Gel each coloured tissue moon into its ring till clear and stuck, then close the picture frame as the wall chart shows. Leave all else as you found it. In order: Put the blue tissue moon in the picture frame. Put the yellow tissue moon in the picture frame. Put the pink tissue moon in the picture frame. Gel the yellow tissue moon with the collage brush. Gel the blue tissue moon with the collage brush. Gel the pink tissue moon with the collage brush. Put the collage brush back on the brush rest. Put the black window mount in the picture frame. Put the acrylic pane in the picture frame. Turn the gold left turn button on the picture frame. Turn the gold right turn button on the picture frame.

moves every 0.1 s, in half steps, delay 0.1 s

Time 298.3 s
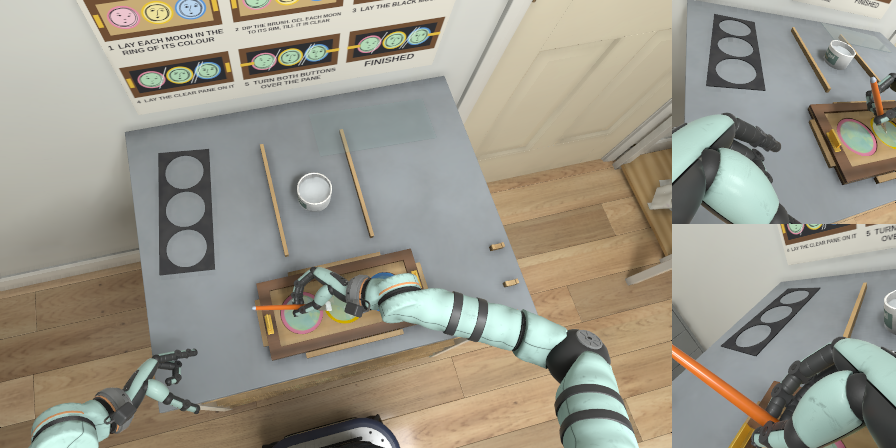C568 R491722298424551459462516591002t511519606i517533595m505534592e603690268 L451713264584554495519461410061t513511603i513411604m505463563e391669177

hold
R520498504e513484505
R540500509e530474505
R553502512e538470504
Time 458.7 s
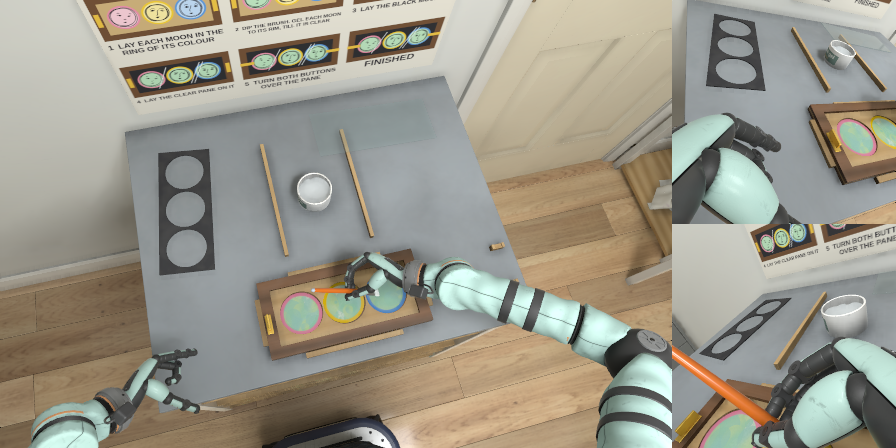C568 R519723306420545459461514591002t511519606i517533595m505533592e622680264 L451713264584554495519461410061t513511603i513411604m505463563e392669177

R546508508
R530512505
R519510502
R513506498
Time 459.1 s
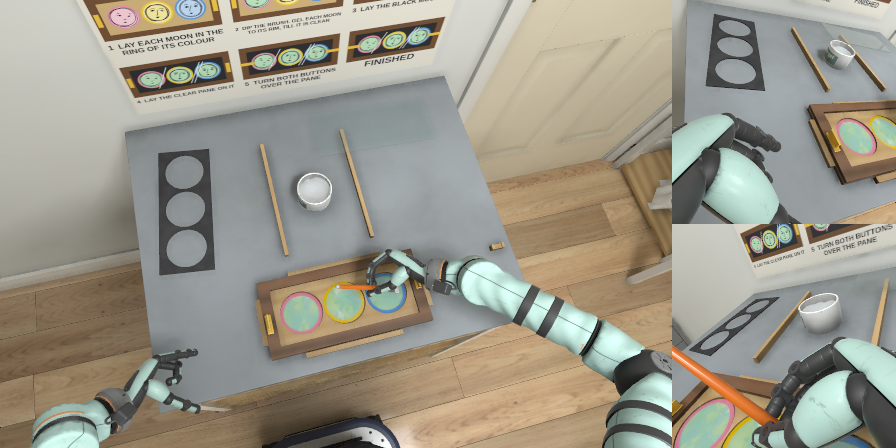C568 R526725308420544459461514591002t511519606i517533595m505533592e625683259 L451713264584554495519461410061t513511603i513411604m505463563e392669177

R503502487
R496500475
R490498471
R487496473
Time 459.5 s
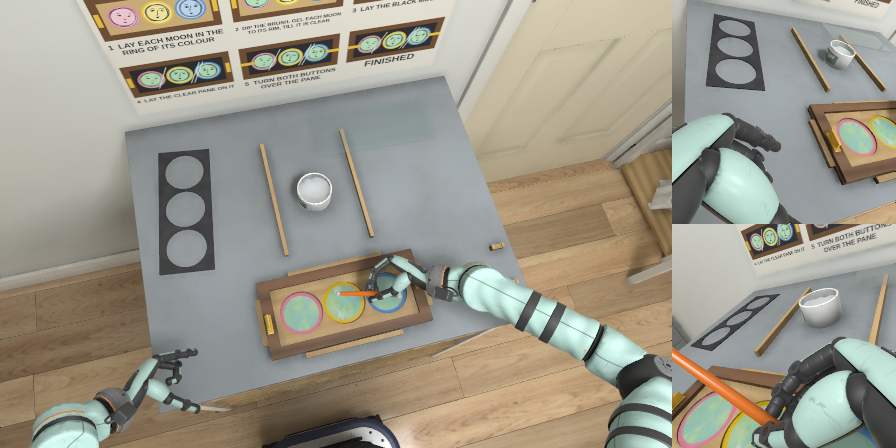C568 R526726304420544459461514591002t511519606i517533595m505533592e626683258 L451713264584554495519461410061t513511603i513411604m505463563e392669177

R482496478
R479498479e495486518
R476498483
R474496488
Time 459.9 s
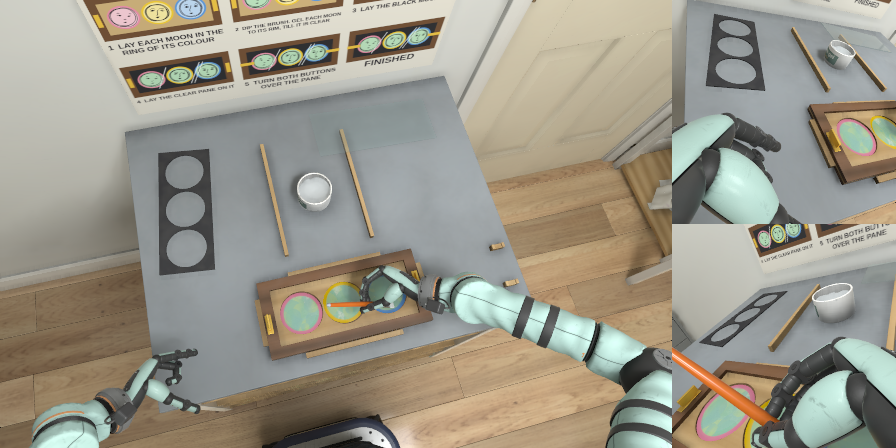C568 R521726300420544459461514591002t511519606i517533595m505533592e625680261 L451714264584554495519461410061t513511603i513411604m505463563e391669177

R472496494
R472498498
R472498503
R477496507
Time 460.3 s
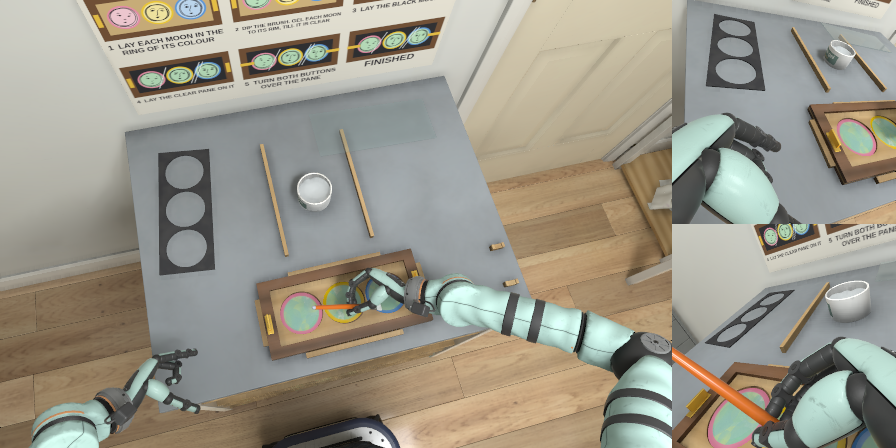C568 R515726299420544459461514591002t511519606i517533595m505533592e622678265 L451713264584554495519461410061t513511603i513411604m505463563e391669177

R482494509
R487490506
R496482502
R502474499
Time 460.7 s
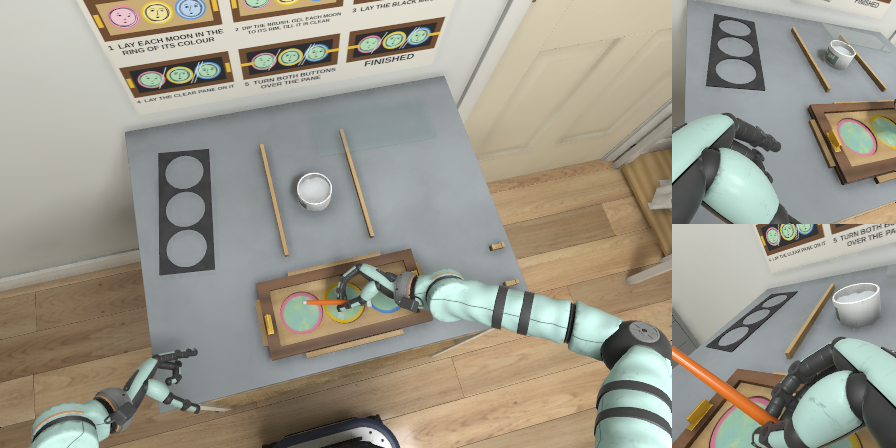C568 R512724301420544459461514591002t511519606i517533595m505533592e618675270 L451713264584554495519461410061t513511603i513411604m505463563e391669177

R503480496
R501490497
hold
hold
